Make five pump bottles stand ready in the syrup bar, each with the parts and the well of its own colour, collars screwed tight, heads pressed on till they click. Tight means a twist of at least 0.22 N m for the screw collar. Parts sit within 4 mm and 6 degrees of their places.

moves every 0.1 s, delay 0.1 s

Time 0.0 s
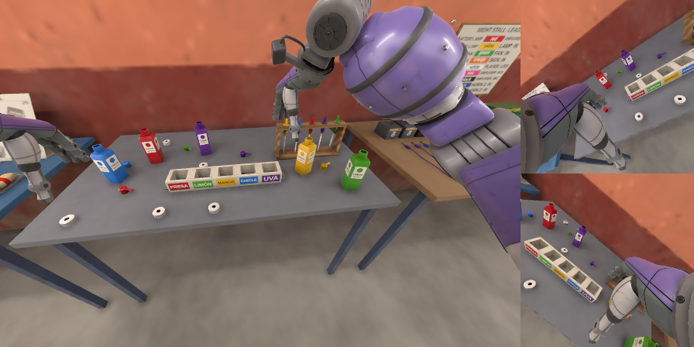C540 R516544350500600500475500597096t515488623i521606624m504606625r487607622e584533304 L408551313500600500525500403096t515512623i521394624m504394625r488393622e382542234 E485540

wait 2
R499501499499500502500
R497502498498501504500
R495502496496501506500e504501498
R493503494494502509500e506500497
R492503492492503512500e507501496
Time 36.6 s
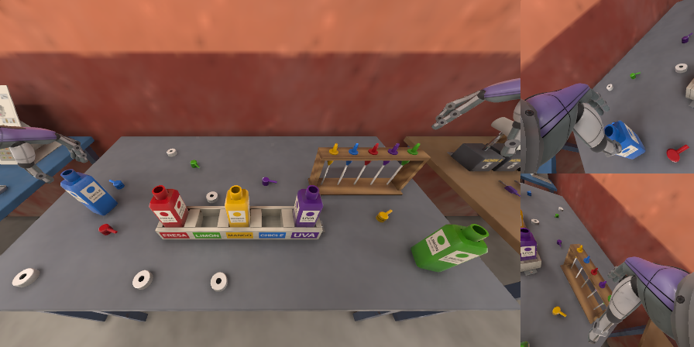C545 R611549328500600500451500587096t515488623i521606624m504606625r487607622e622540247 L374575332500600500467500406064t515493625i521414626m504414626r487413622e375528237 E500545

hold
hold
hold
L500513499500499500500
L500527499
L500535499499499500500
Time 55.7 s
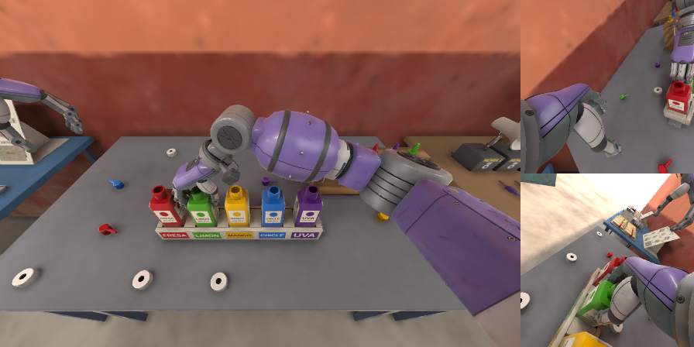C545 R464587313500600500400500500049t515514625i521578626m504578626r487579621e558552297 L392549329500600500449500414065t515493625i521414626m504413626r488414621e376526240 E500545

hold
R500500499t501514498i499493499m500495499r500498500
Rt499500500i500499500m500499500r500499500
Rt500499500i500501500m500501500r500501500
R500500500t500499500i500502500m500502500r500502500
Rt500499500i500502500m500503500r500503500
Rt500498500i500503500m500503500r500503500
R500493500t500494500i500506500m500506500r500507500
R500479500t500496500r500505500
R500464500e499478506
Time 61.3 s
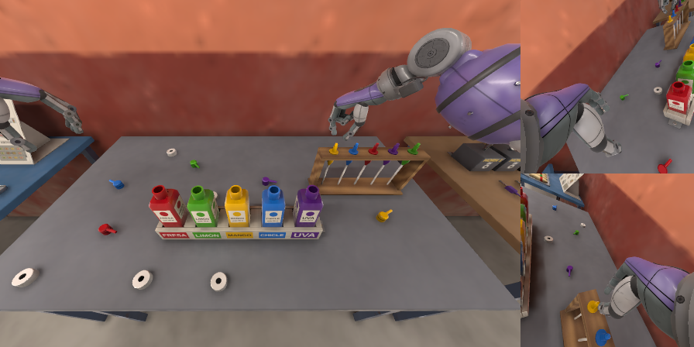C545 R557565354500600500430500571009t515530624i515563625m506544574r490540566e606538276 L392549329500600500449500414065t515493625i521414626m504413626r488414621e376526241 E500545

R500523500t500502500i500499500
R500517500t500504500i500497500
R500510500
R500505500t500504500i501497500
Rt500503500i501497500
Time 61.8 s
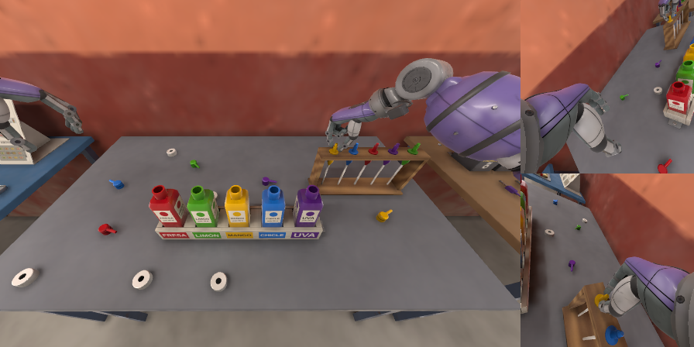C545 R557574354500600500430500571004t515533624i516561625m506544574r490540566e606542274 L392549329500600500449500414065t515493625i521414626m504413626r488414621e376526241 E500545

Rt500503500i500497500
Rt500503500i500497500
R500498500t500502499i500499499
R500486500t500507498i501494498m500500498r500500498
R500472500t501512496i502488496m500500497r500500497
R500458500t501512496i502488496m500500497
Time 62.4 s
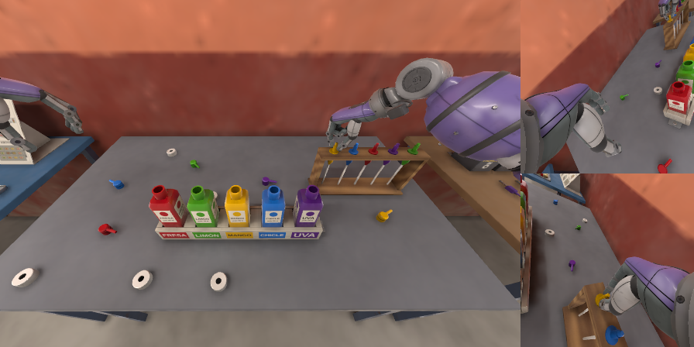C545 R557573354500600500430500571000t515536624i516559625m506544574r490540565e606541274 L392549329500600500449500414065t515493625i521414626m504413626r488414621e376526240 E500545

R500450500t501513496i502488496m500500497r500500497e495477509
R500444500i502488496m500500497r500500497e494473509
R499444500m500500497e491473511
R498447499m500500497r500500497e490474510
R496449498
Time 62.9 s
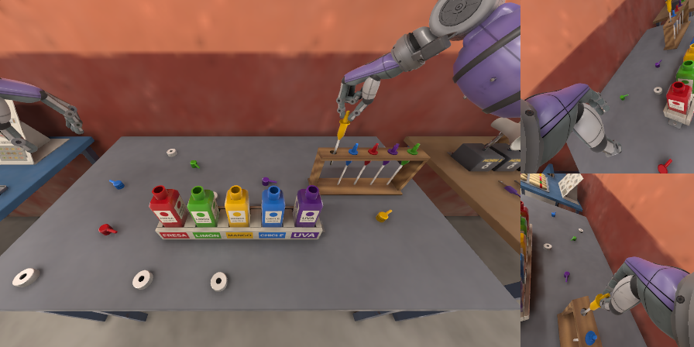C545 R557547354500600500430500571000t515537624i516558625m506544569r490540561e603530279 L392549329500600500449500414065t515493625i521414626m504413626r488414621e376526241 E500545

R482462490t502512496m500500497r500501497
R466477481
R456491474m500500497
R454497473m500500497r500501499
R453500473
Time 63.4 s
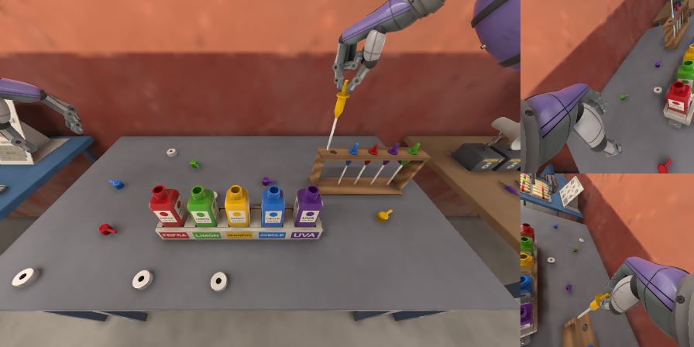C545 R543530346500600500430500571000t515537624i517558625m507544565r490541557e599523283 L392549329500600500449500414065t515493625i521414626m504413626r488414621e376526241 E500545

R452500473e492496506
R452500473m500501499r500501499
R452500472
R453500473
R453500473
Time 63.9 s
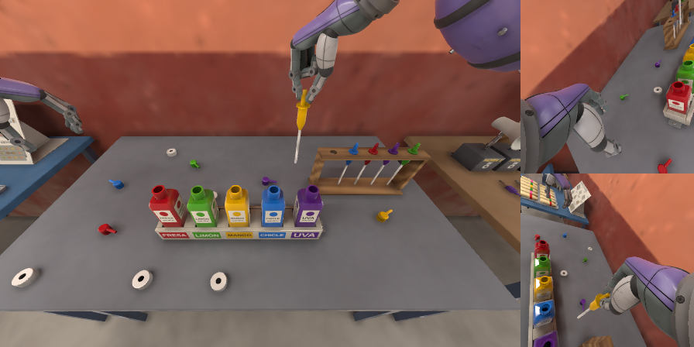C545 R520530333500600500430500571000t515537624i517558625m507545562r490543556e593520287 L392549329500600500449500414065t515493625i521414626m504413626r488414621e376526241 E500545

R452500473
R453500473
R456500475
R461500478500499501500
R472500484e480491506
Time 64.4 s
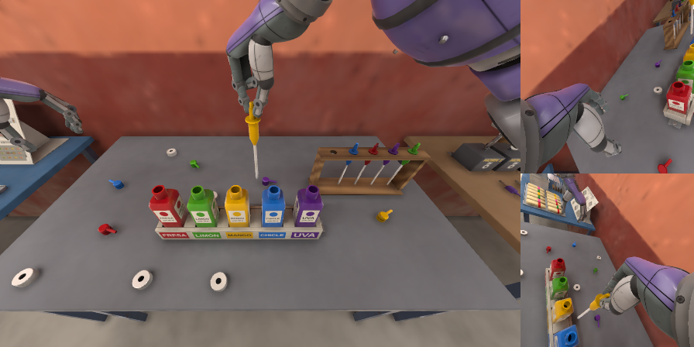C545 R496530319500600500430500571000t515537624i517558625m507545562r490543556e579516294 L392549329500600500449500414065t515493625i521414626m504413626r488414621e376526241 E500545

R481500488
R490500494
hold
hold
hold
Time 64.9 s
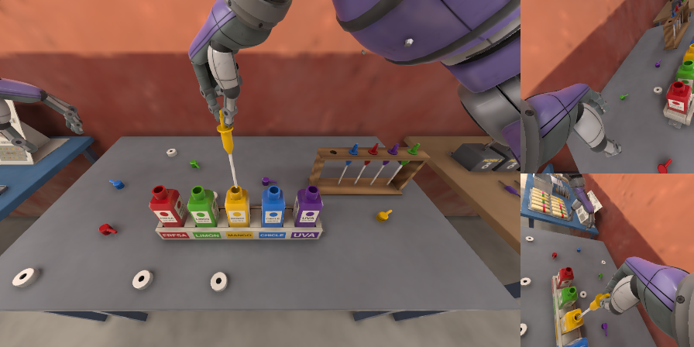C545 R486531314500600500429500571000t515537624i517558625m507545562r490543556e572514296 L392549329500600500449500414065t515493625i521414626m504413626r488414621e376526241 E500545

R501506501501500502500
R501514501502500504500
R501527501
R501539500
R500548500
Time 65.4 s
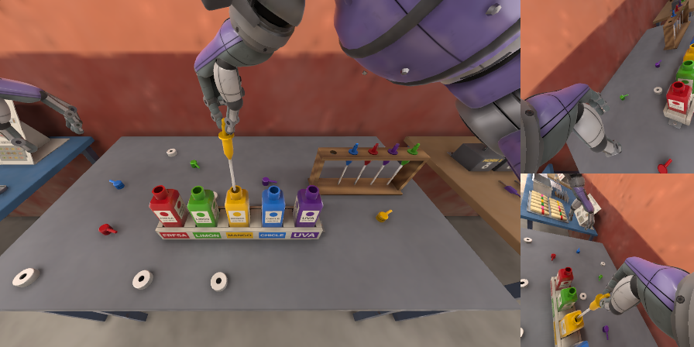C545 R486536315496600502429496570000t515537624i517558625m507545562r490543556e575519296 L392549329500600500449500414065t515493625i521414626m504413626r488414621e376526241 E500545

R500551500
R500546500t503512496
R500538500e506520497
R500533500e505516497
R500530500
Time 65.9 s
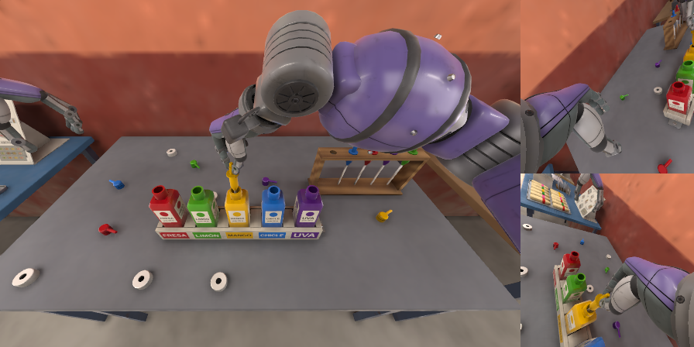C545 R486560315496600502429496570000t516537624i517558625m507545562r490543556e579533295 L392549329500600500449500414065t515493625i521414626m504413626r488414621e376526240 E500545

R500524500
R500517499
R500509499
hold
hold
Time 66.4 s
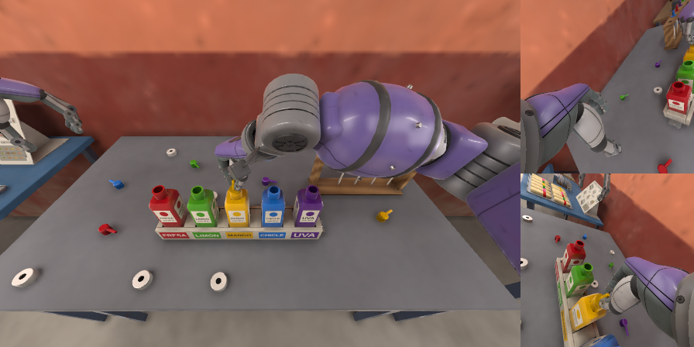C545 R487571315496600502429496570000t516537624i517558625m507545562r490543556e580539294 L392549329500600500449500414065t515493625i521414626m504413626r488414621e376526241 E500545

Rt501509497i501490497
Rt500503499i500497499
Rt500499500i500501500
Rt500499500i500501500
Rt500499500i500501500
hold
R500498500t500498500i500502500
R500486501499500498500t501496500i500504500
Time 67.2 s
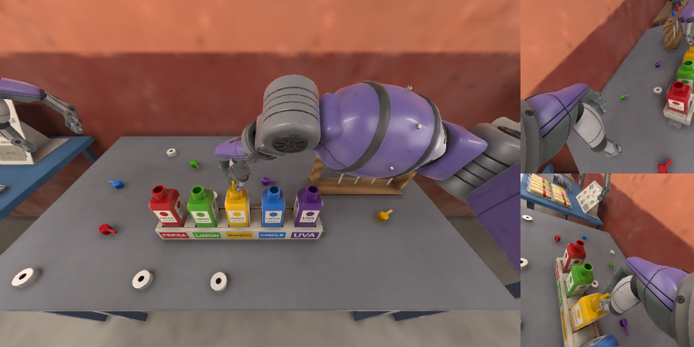C545 R487571315496600502429496570002t515535624i516560625m507545562r490543556e580539294 L392549329500600500449500414065t515493625i521414626m504413626r488414621e376526241 E500545

R503475502499500496500i500503500m500500501r500500501
R518477509499500497500t500497500i499502500m500500502r500498505
R537487518t499498500m500499507r500499505
R549495523m500499505r500499505
R550499523m500499507r500499505e538499477
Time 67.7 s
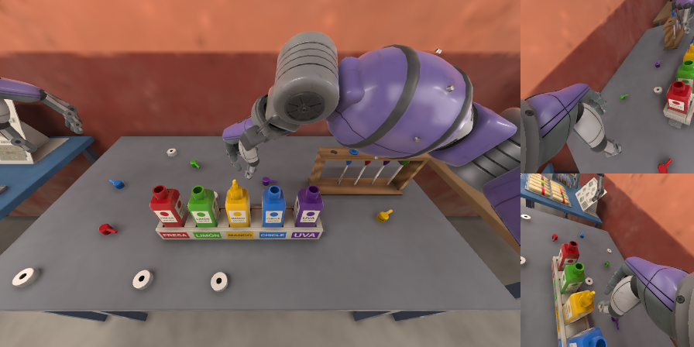C545 R497562319500600500429500571008t516531624i515563625m507544567r490541560e588535290 L392549329500600500449500414065t515493625i521414626m504413626r488414621e376526241 E500545

R550501524m500500505r500499505e537498475
R549500524m499500505
R550500524
R551500524
R550501523m500500501
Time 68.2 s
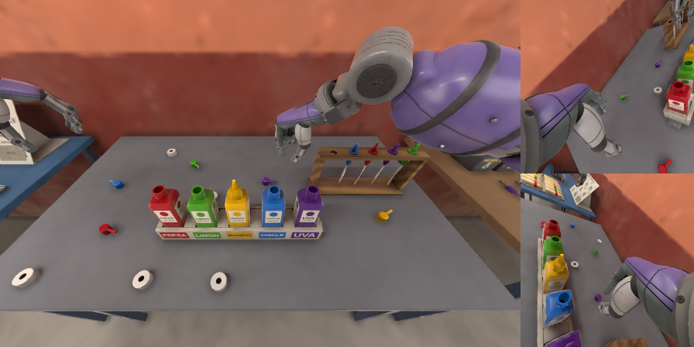C545 R523562332499600500429499570008t515530624i515564625m506544574r490540566e604535278 L392549329500600500449500414065t515493625i521414626m504413626r488414621e376526241 E500545

R551500523
R550500523
R549500523
R550501524e508497490
R549501523
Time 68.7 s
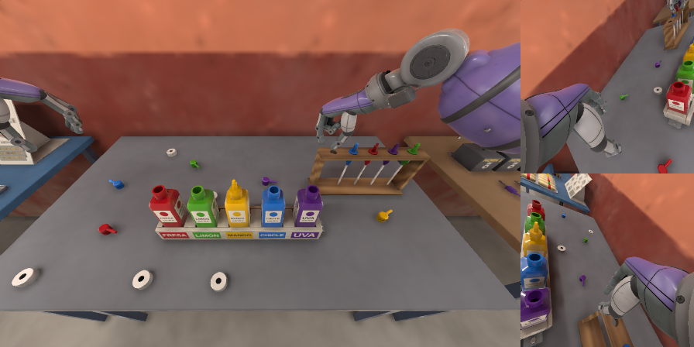C545 R549562344499600500429499570008t515530624i515564625m506543574r490540566e610535271 L392549329500600500449500414065t515493625i521414626m504413626r488414621e376526241 E500545

R546500521
R540500519
R531500515
R521500511
R511500505
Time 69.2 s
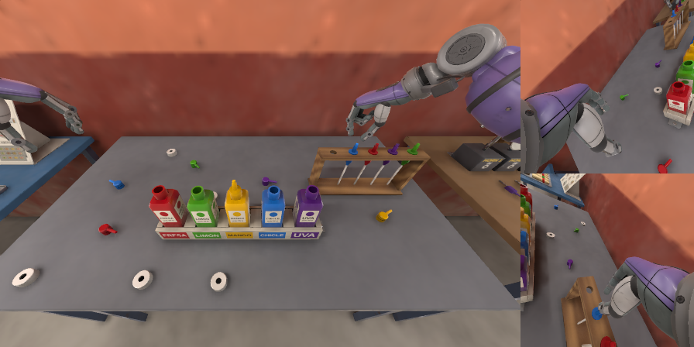C545 R570563353499600500429499570008t515530624i515564625m506543574r490540566e610534271 L392549329500600500449500414065t515493625i521414626m504413626r488414621e376526240 E500545

R503500501
hold
hold
R500510500
R500521500
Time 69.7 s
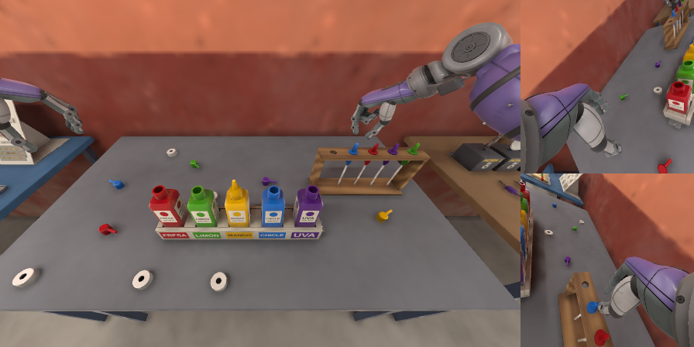C545 R572563354500600500429499570008t515530624i515564625m506543574r490540566e610535271 L392549329500600500449500414065t515493625i521414626m504413626r488414621e376526241 E500545

R501526500
R501523500500501500500t500502500i500497500
R500517500t499504500i500495500
R499511500t500504500
Rt500504500i501495500
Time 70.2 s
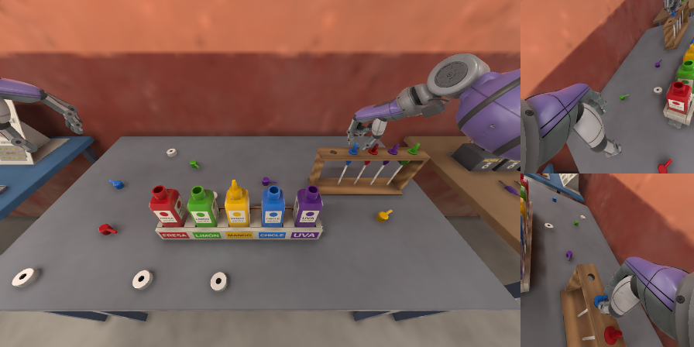C545 R572574354500600500430500571004t515533624i516560626m506543574r490540566e611539269 L392549329500600500449500414065t515493625i521414626m504413626r488414621e376526241 E500545

R500502500t500504500
Rt500500499i500498500
Rt501505498i501494497m500500499r500500499
R500498500t501510496i502488495m500500497r500500497
R500485500t501514496i502487495e500491502
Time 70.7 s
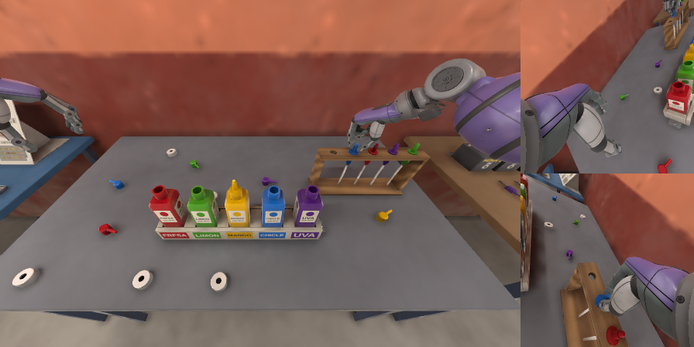C545 R572575354500600500430500571000t515535624i516557625m506544574r490540565e611539269 L392549329500600500449500414065t515493625i521414626m504413626r488414621e376526241 E500545

R500468500m500500497r500500497e499485504
R500454500500498500500m500500497r500500497e497481506
R499446500500497500500t502512496m500500497
R500441501500496500500m500500497r500500497
R500440500500496500500
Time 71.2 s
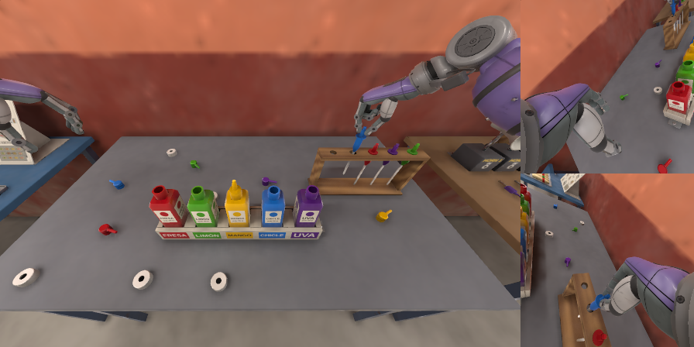C545 R572554354500600500428500569000t515536624i516556625m506544569r490540560e608529274 L392549329500600500449500414065t515493625i521414626m504413626r488414621e376526241 E500545

R498443499500496499500m500500497r500501497
R494444496500496499500
R481454488500496500500
R467469479500496500500m500500497r500501499e497485502
R457486472500495500500e503494496
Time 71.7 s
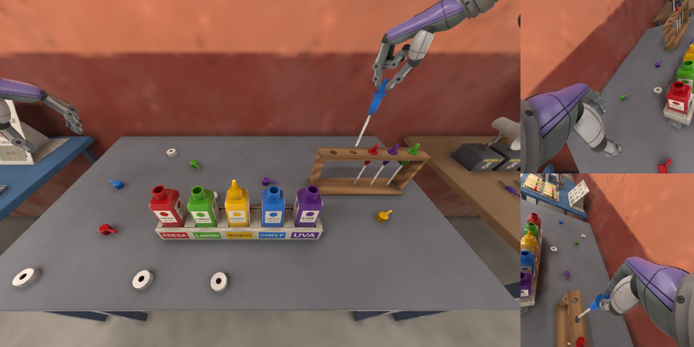C545 R568529352500600500423500564000t515536624i516556625m506544566r490541557e603520278 L392549329500600500449500414065t515493625i521414626m504413626r488414621e376526240 E500545

R453499470499496500500
R452505469499496500500
R451506469499496501500
R451506468500496501500
R451505469500496501500
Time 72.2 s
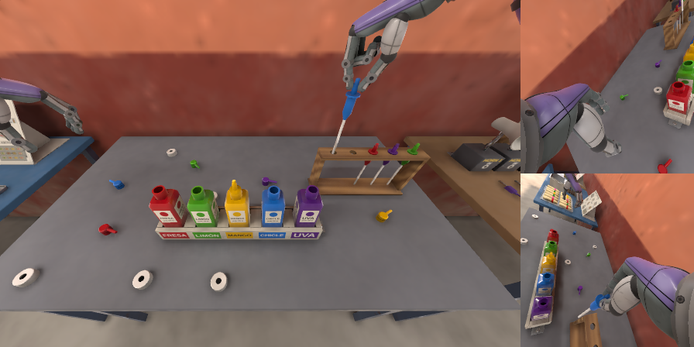C545 R544527337501600500419500558000t515536624i516556625m506544563r490542556e604519278 L392549329500600500449500414065t515493625i521414626m504413626r488414621e376526241 E500545

R451505469499496501500e491496508
R450506469499496501500e487496511
R455505471500496500500e485495512
R458505473500496500500
R468503479
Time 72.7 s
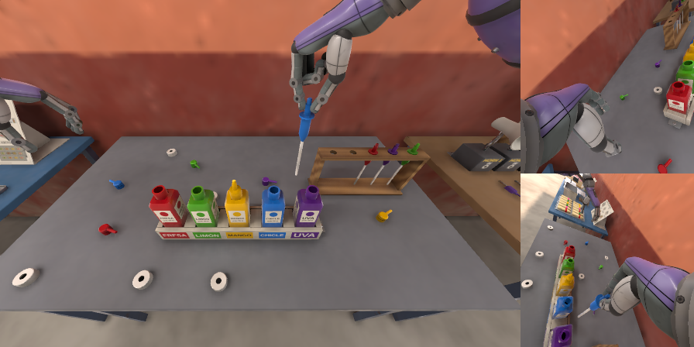C545 R519529321501600500415500552000t515536624i516556625m506544563r490542556e598518283 L392549329500600500449500414065t515493625i521414626m504413626r488414621e376526241 E500545

R479502486
R490501493500499501500
hold
R500500500
hold
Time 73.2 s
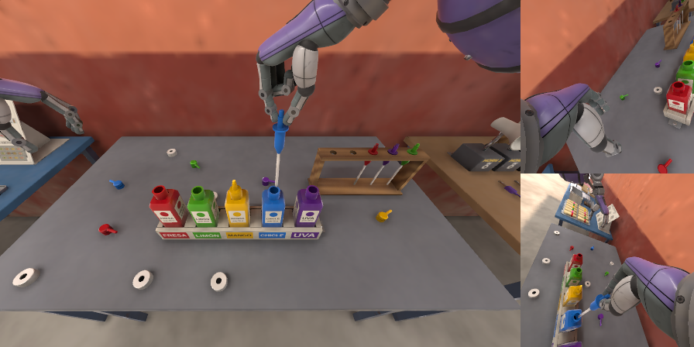C545 R509531314500600500414500550000t515536624i516556625m506544563r490542556e594517286 L392549329500600500449500414065t515493625i521414626m504413626r488414621e376526241 E500545

R500501500
R499506500499500501500
R499513500499500502500
R500527501
R500539500
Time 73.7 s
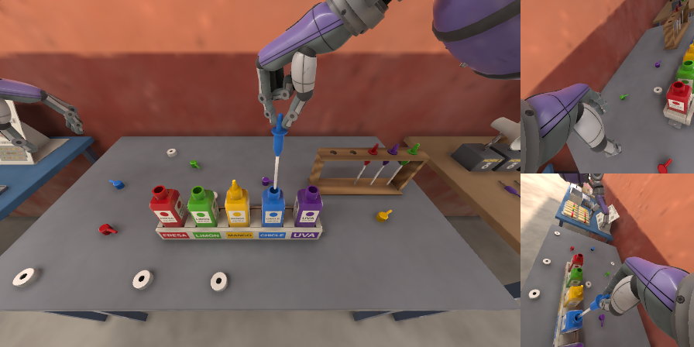C545 R509533314499600500413499550000t515536624i516556625m506544563r490542556e595519286 L392549329500600500449500414065t515493625i521414626m504413626r488414621e376526241 E500545

R500548500
R500552500e510525493
R500545500e509521493
R500538500e507518494
R500532500
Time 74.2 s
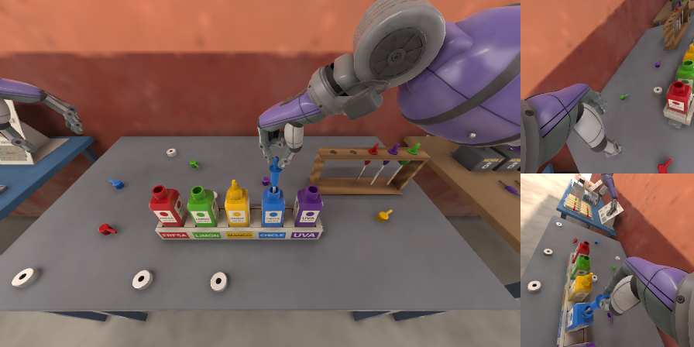C545 R509558314498600499413499550000t515536624i516556625m506544563r490542556e599533282 L392549329500600500449500414065t515493625i521414626m504413626r488414621e376526240 E500545

R500530500
R500524500
R500517500
R500509500
R500503499
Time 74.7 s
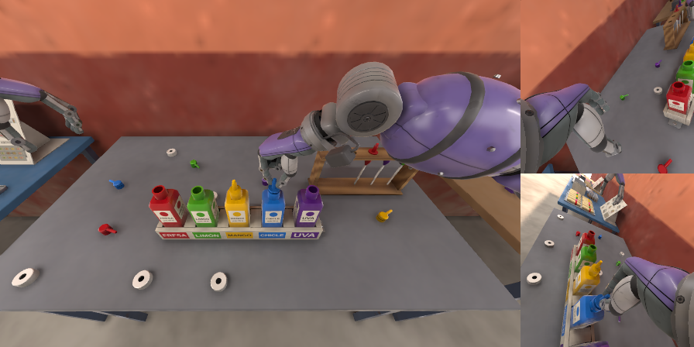C545 R509570314498600499413499550000t515536624i516556625m506544563r490542556e600538281 L392549329500600500449500414065t515493625i521414626m504413626r488414621e376526241 E500545

hold
hold
Rt502509497i502491497m500501499r500501499
Rt501503499i501497499m500501500r500501500
Rt500499500i500501500m500499500r500499500
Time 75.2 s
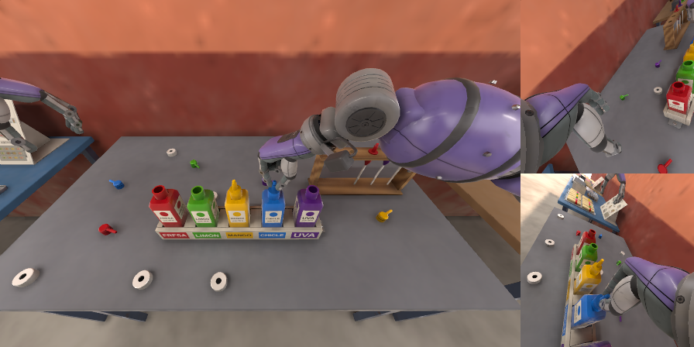C545 R509571314498600499413499550000t515536624i516557625m506545563r490543556e601539281 L392549329500600500449500414065t515493625i521414626m504413626r488414621e376526241 E500545

Ri499501500m500499501r500499501
R500497501
R501485501501501499500t500499500
R505473502501503498500t500496500i500503500
R522477509500505498500t500496500i500504500
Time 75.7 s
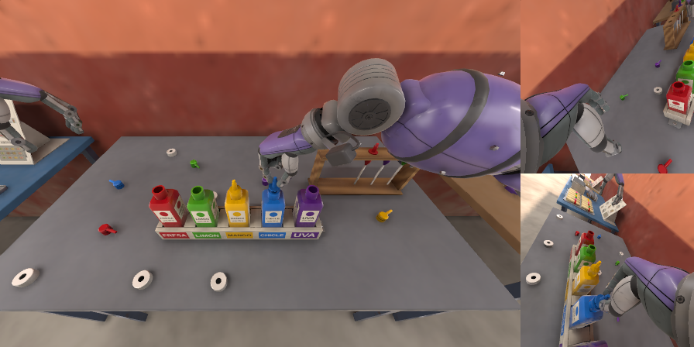C545 R509567314499600500414499551002t515534624i516558625m506544564r490542557e600537281 L392549329500600500449500414065t515493625i521414626m504413626r488414621e376526240 E500545

R541489518500507499500m500500501r500500501
R553498523500509500500t500499500i499503500m500501504r500499504e528496471
R555500524500509500500m500500504r500499505e527496470
R555500524500509500500r500499506
R554500524500508500500m500498505r500499505
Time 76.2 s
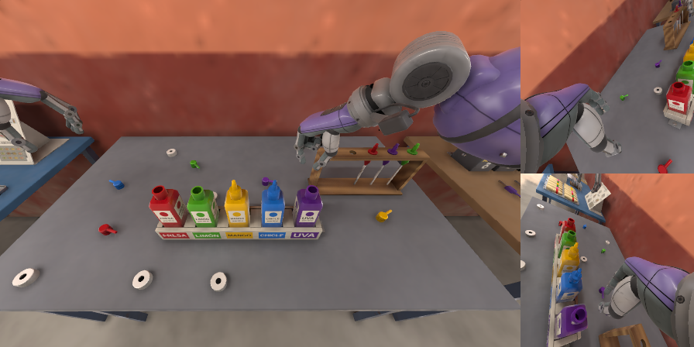C545 R531562324500600500422500562008t515530624i515564625m506544567r490541561e610533272 L392549329500600500449500414065t515493625i521414626m504413626r488414621e376526240 E500545

R554500524500508500500
R554501523500508500500m500499504r500500502
R555500524500509499500
R554500523500509499500m500501502
R554500524500509500500e504496493
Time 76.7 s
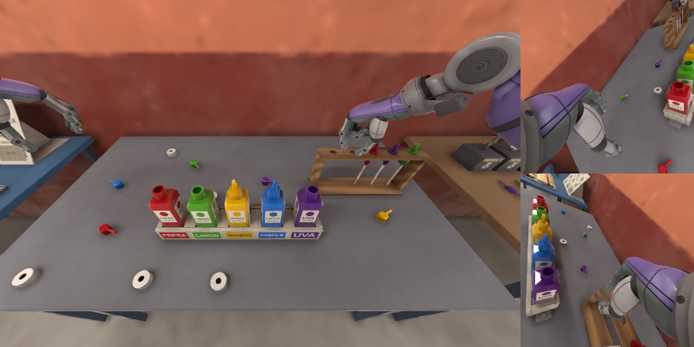C545 R560562336500600500432500573008t515530624i515564625m507542572r490540566e617533261 L392549329500600500449500414065t515493625i521414626m504413626r488414621e376526241 E500545

R554501524500508500500e503497494
R554500524500508499500e500497500
R553501523500508499500
R551500522500508499500
R546500520501508499500
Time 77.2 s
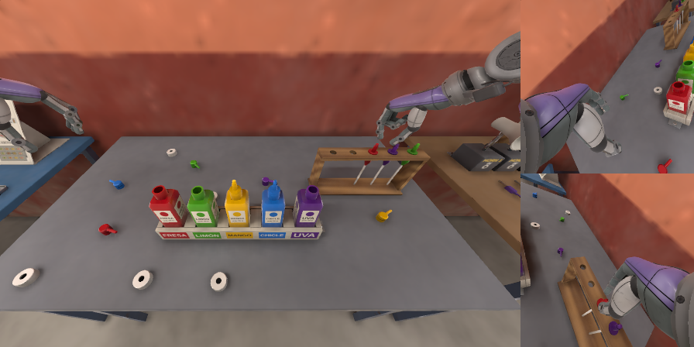C545 R591563349499600499445500583008t515530624i515564625m507543574r490540566e617532261 L392549329500600500449500414065t515493625i521414626m504413626r488414621e376526240 E500545

R535500515501506499500
R524500511500504499500
R511499506
hold
R500500500
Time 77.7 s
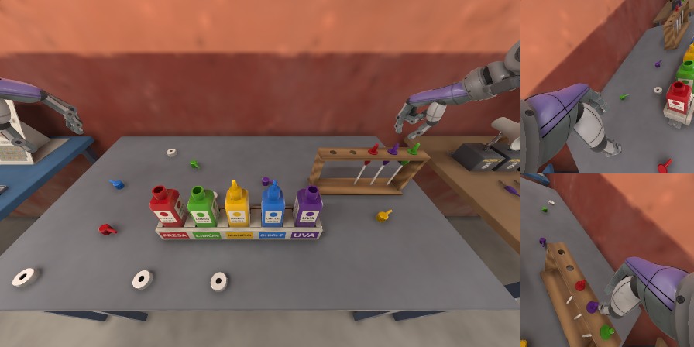C545 R602563354500600500450500587008t515530624i515564625m507543574r490540566e615532264 L392549329500600500449500414065t515493625i521414626m504413626r488414621e376526240 E500545

hold
R500502500
R500511500
R500520500
R500524500
R500523500t500501500i500497500
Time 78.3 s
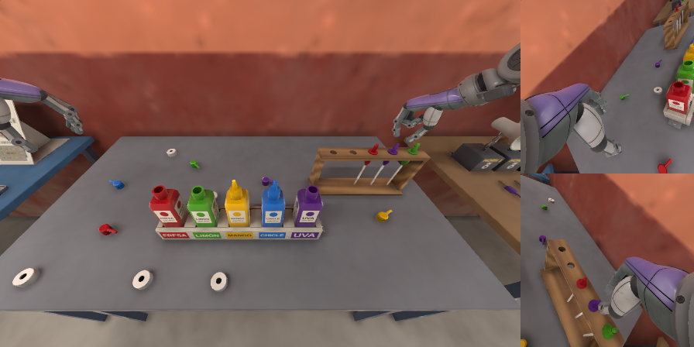C545 R602568354500600500450501587008t515530624i515564625m507543574r490540566e616535263 L392549329500600500449500414065t515493625i521414626m504413626r488414621e376526241 E500545

R500518500t500504500i501495500
R500511500i501495500
Ri501495500
Rt500503500
Ri500499500
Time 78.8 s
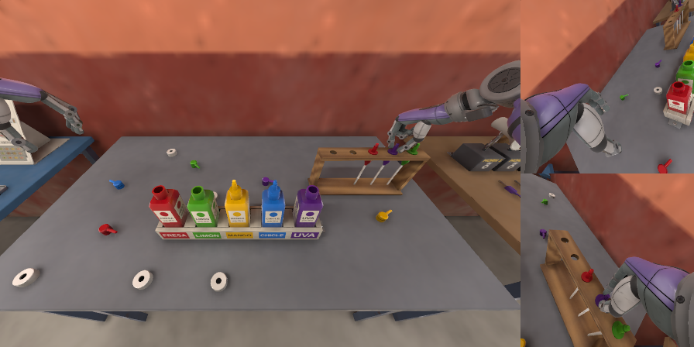C545 R602575354500600500450500586002t515534624i516559626m507543574r490540566e616537262 L392549329500600500449500414065t515493625i521414626m504413626r488414621e376526241 E500545

Ri500496499
R500498500t500507498i501491497m500500498r500500498
R500486500t501512496i502486495m500500497r500500497
R500472500i502486495m500500497e500487501
R499458500501498501500t501514496i502486495m500500497r500500497
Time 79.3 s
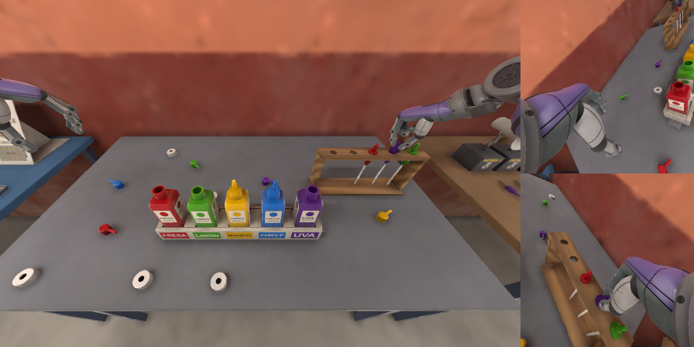C545 R602571354500600500450500586000t515535624i516556625m507543571r490541563e616536262 L392549329500600500449500414065t515493625i521414626m504413626r488414621e376526240 E500545

R500449500500496501500m500500497r500500497
R500446500500494500500m500500497
R499445500500493499500m500500497r500500497
R499445500500493500500
R496449498499493500500t501512496i502487495m500500497r500501497
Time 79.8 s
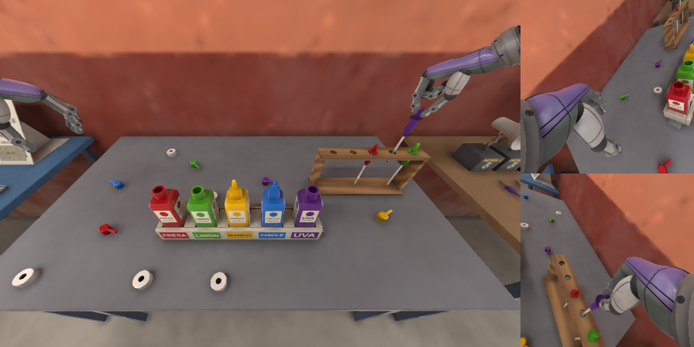C545 R601545354500600501442499582000t515535624i516556626m507543567r490541559e613526268 L392549329500600500449500414065t515493625i521414626m504413626r488414621e376526241 E500545

R481461490500492500500t501511496i502488495m500500497
R466478481500492499500i502488496r500501498e506494492
R457490474500492500500t501511496i502489496m500501498r500501499
R454497473499493500500t501513495i502487495r500501499
R452501473499493500500m500501499r500501499
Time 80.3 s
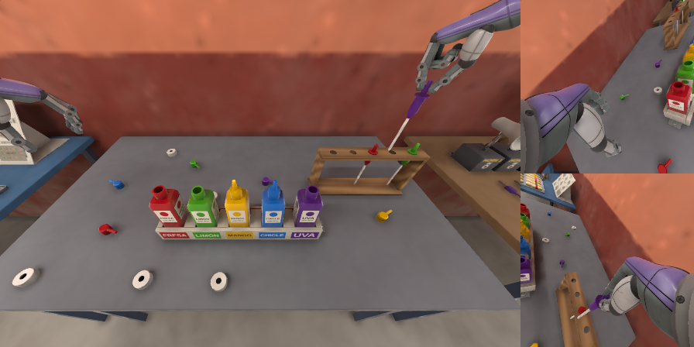C545 R587530346500600501432500573000t515535624i516556626m507544563r490542556e611520269 L392549329500600500449500414065t515493625i521414626m504413626r488414621e376526241 E500545

R452501473500493501500t502513496
R452502472499492501500
R452501472499492501500e502500497
R451501473499493501500
R453500473500493501500
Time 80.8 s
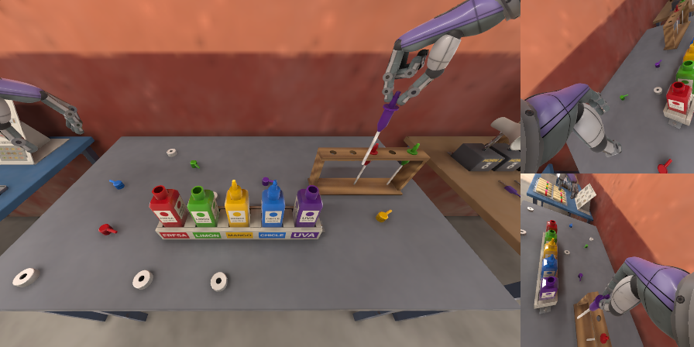C545 R563530332501600500423500563000t515535624i516556625m507545563r490543555e614522266 L392549329500600500449500414065t515493625i521414626m504413626r488414621e376526241 E500545

R451501472500493501500
R452500473500493501500
R457501475499493501500
R461500477499494501500
R470500483499495501500e493496509
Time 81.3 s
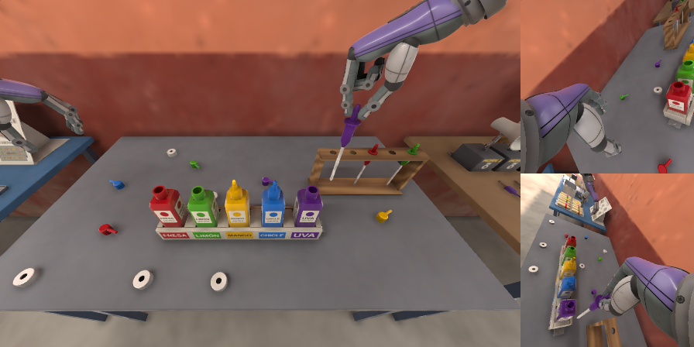C545 R537531317500600500415500553000t516535624i516556625m507545563r490543555e610522271 L392550329500600500449500414065t515493625i521414626m504413626r488414621e376526241 E500545

R480500489e494494506
R490500494500498500500
hold
hold
hold
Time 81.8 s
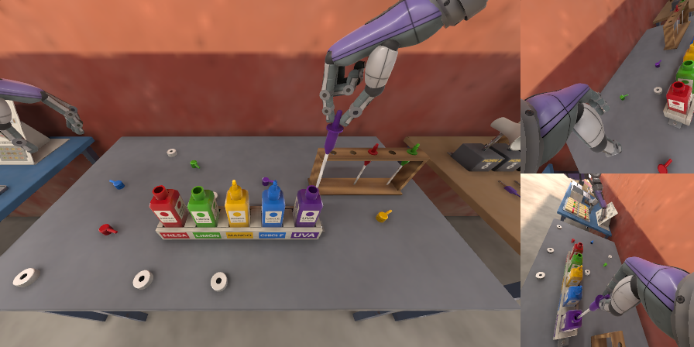C545 R531531314500600500413500550000t516535624i516556625m507545563r490543555e609520273 L392549329500600500449500414065t515493625i521414626m504413626r488414621e376526241 E500545

R500506501501500503500
R500514502501500504500
R501527502501500503500
R501538501
R501549500
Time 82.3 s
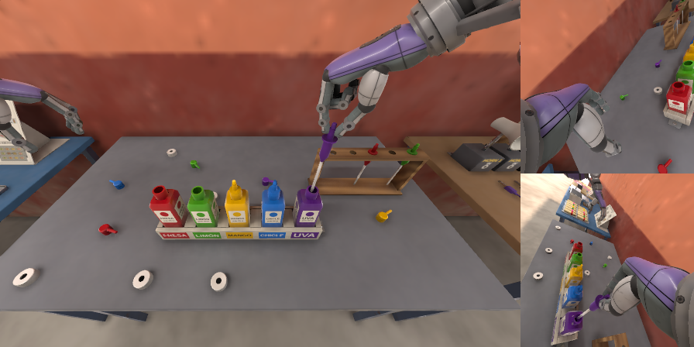C545 R531539315496600502413496550000t516535624i516556625m507545563r490543555e611524270 L392549329500600500449500414065t515493625i521414626m504413626r488414621e376526241 E500545

R500552499
R500547499
R500538500t500514495
R500533500e504509493
R500529500e503507494
